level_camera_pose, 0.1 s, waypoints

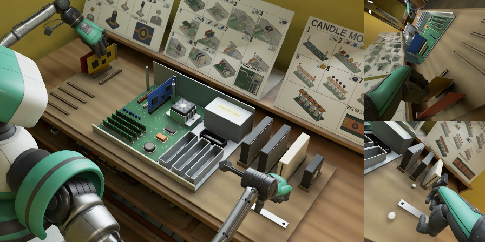R 229 967 724, 1 100 0, 61 0 79, 18, tips 17 24 107, 17 70 107, 6 44 74, -10 40 66, -21 39 59. L -309 921 1378, 21 94 27, -79 0 61, 0, tips 15 -40 124, 24 -51 126, 7 -52 125, -10 -40 63, -21 -39 57. Base. Camera 1026, 0 68 74, 100 0 0
R557742431501600500561500579018t500500500i500500500m500500500r500500500l500500500 L423730594521594527421500561000t500500500i500500500m500500500r500500500l500500500 B500500500

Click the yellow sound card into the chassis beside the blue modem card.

R557742431501600499562500578018t500500499r500500499l500499500 L424725594522594526422501562000t502483493i498508497m499507497r500500498l501500498
